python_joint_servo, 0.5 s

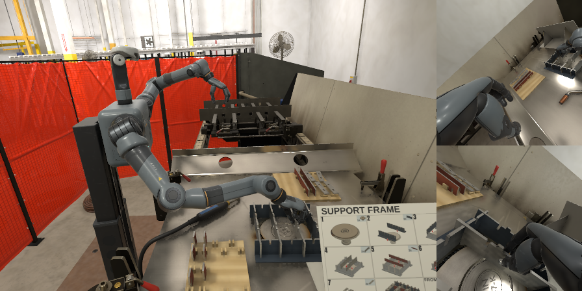R joints 25 34 -20 74 19 -50 34, 700 -359 79, 12 2 -99, 97 -20 12, 3, tips 16 37 124, 24 56 126, 6 57 125, -14 43 56. L joints 74 100 -45 125 103 -69 28, 515 240 486, 0 -1 -100, -92 39 0, 45, tips 17 -16 123, 26 -78 125, 6 -77 125, -15 -78 121. Torso joints 867. Base. Camera 281 -1129 714, 14 93 -34, 98 -17 -5
right.servo_j([0.435, 0.597, -0.349, 1.297, 0.336, -0.867, 0.601])
right.gripper.move(0.003)
right.move_thumb(0.016, 0.037, 0.124)
right.move_index(0.024, 0.056, 0.126)
right.move_middle(0.006, 0.057, 0.125)
right.move_ring(-0.014, 0.043, 0.056)
left.servo_j([1.298, 1.754, -0.778, 2.190, 1.792, -1.204, 0.489])
left.gripper.move(0.045)
left.move_thumb(0.017, -0.016, 0.123)
left.move_index(0.026, -0.078, 0.125)
left.move_middle(0.006, -0.077, 0.125)
left.move_ring(-0.015, -0.078, 0.121)
torso.move(0.867)
base.move(0.000, 0.000, 0.000)

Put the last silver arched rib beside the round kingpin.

right.servo_j([0.435, 0.597, -0.349, 1.297, 0.337, -0.869, 0.600])
right.gripper.move(0.014)
right.move_thumb(0.017, 0.031, 0.124)
right.move_index(0.025, 0.063, 0.125)
right.move_middle(0.006, 0.062, 0.125)
right.move_ring(-0.014, 0.042, 0.062)
left.move_index(0.027, -0.078, 0.125)
left.move_ring(-0.015, -0.078, 0.120)
